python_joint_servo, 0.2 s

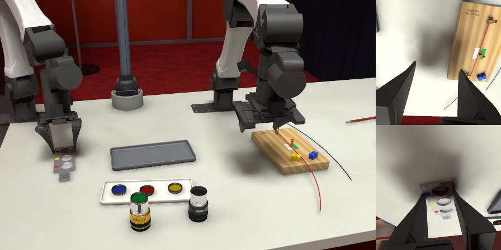R joints 33 -3 133 33 98 24, 289 -159 13, 33 4 -94, -13 99 0, 47. L joints 1 31 71 83 92 1, 400 295 98, -10 3 -99, 0 100 3, 75. Camera 1130 14 472, -89 14 -44, 16 99 1
right.servo_j([0.578, -0.057, 2.317, 0.569, 1.718, 0.427])
right.gripper.move(0.047)
left.servo_j([0.025, 0.542, 1.247, 1.453, 1.598, 0.025])
left.gripper.move(0.075)

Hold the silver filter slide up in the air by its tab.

right.servo_j([0.579, -0.057, 2.317, 0.569, 1.720, 0.426])
right.gripper.move(0.037)
left.gripper.move(0.069)
